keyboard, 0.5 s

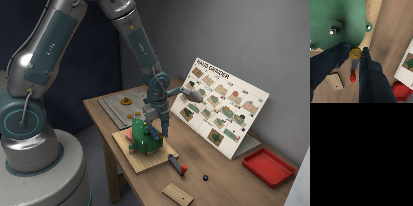R 39 649 799, 13 99 6, 91 -14 40, 23. Base. Camera 759, 0 54 84, 100 -1 0

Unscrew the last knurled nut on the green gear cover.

> a8 w6 q51 x13
